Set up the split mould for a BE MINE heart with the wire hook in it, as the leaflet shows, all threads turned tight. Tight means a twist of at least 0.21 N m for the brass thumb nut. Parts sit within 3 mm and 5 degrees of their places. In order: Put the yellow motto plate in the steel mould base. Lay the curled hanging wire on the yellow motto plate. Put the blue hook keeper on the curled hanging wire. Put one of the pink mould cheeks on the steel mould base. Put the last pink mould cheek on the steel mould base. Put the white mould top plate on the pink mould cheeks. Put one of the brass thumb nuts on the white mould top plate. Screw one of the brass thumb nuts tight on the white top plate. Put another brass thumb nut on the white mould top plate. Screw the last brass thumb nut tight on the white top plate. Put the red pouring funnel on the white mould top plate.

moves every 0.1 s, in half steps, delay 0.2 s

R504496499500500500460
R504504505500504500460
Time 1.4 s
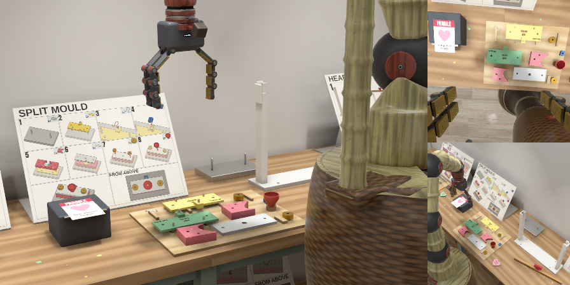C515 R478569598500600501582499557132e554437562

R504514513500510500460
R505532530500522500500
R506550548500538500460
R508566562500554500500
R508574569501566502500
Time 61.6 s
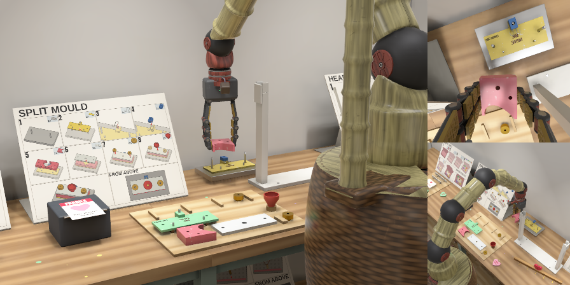C515 R500614695501600499600499507059e541480625

R532500564502578499500
R536502564502576499500
R541508567502576499500
R544514568502574499500
R541526559502566499500
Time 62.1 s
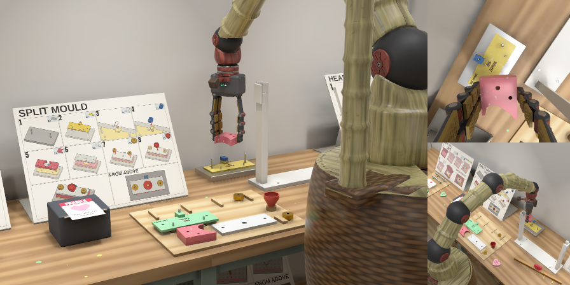C515 R507615712501600499581499442059e545489634

R535538546502552499500
R521538527502530501500
R509532510
R501518498
hold
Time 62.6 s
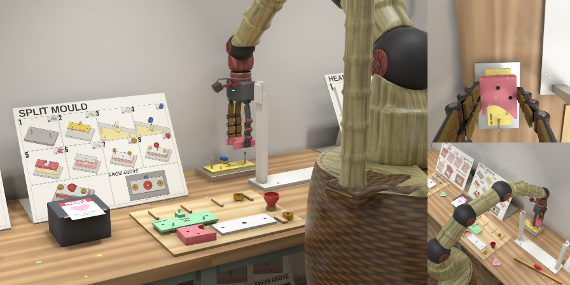C515 R516624725500600499547499412059e548499642

hold
hold
R499496498
hold
hold
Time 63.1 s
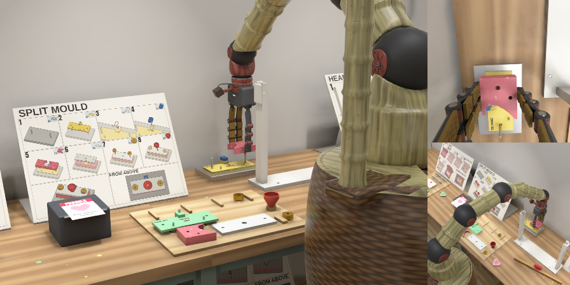C515 R516625724500600500548500412059e548500642

R499494496
hold
R499496496
hold
hold
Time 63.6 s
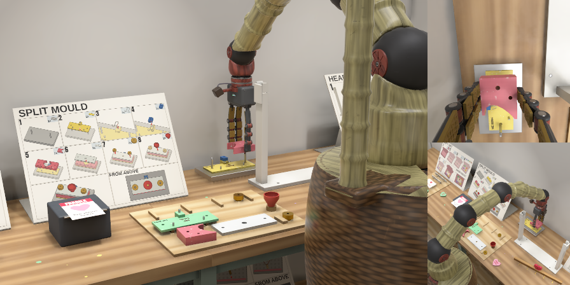C515 R515625724500600500548500412059e548499642

R501498498
R501502498
R503506495
R501508496500502500500
R501506498
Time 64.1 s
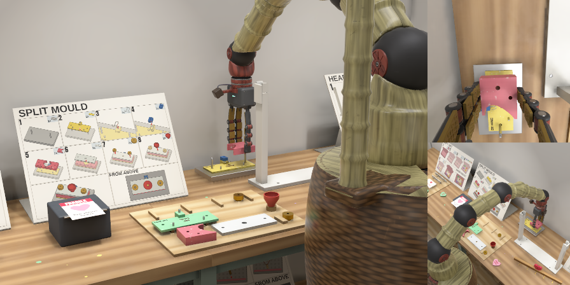C515 R515627724500600500548500412059e548500642

R499504498500500500500
R501502498
R501502498
R501502498
hold
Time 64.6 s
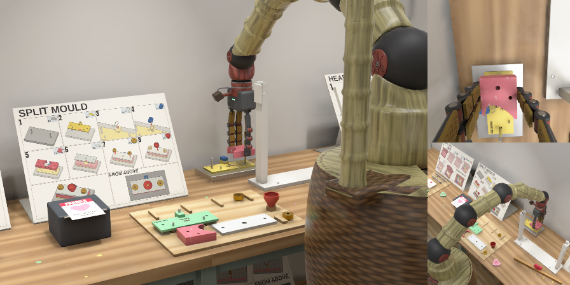C515 R515629724500600500547500412059e548502643

R501504498
R501508498
R501512498
R499498498
R501498498
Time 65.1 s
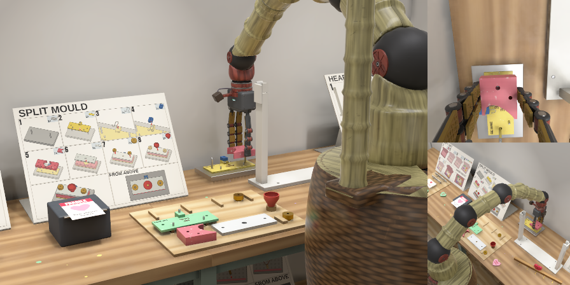C515 R515629724500600500547500412059e547502643

hold
R503494497
hold
hold
R501494498
